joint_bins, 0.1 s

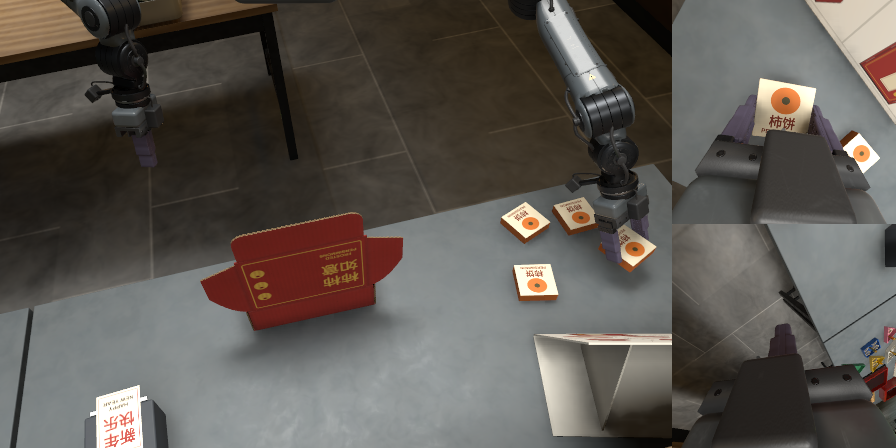R joints 113 40 -112 107 -72 0 66, 537 -208 1091, 28 -1 -96, 96 0 28, 0. L joints 82 61 -113 44 -42 2 126, 563 743 924, 34 33 -88, 69 -73 0, 72. Torso joints 474. Base. Camera 1287 324 1861, -61 -14 -78, -12 99 -8

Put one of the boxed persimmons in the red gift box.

128 128 128 128 128 128 128 0 132 133 132 147 123 117 131 173 128 128 128 128
